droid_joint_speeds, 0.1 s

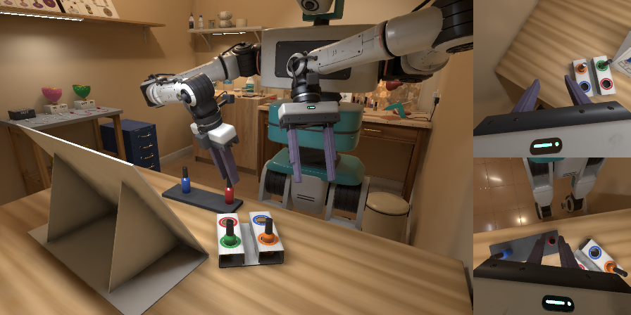R joints 65 45 -70 114 95 -99 -91, 325 -153 92, -33 12 -94, 36 93 0, 32. L joints 104 11 -103 127 81 -99 -32, 353 81 154, 40 28 -87, 55 -83 -2, 66. Torso joints 366. Camera 934 194 413, -83 -44 -35, -47 88 0

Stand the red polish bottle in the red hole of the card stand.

[-0.08, 0.02, -0.04, -0.04, -0.09, 0.07, -0.08, 0.75, 0.00, 0.00, 0.00, 0.00, 0.00, 0.00, 0.00, 0.49, 0.000]
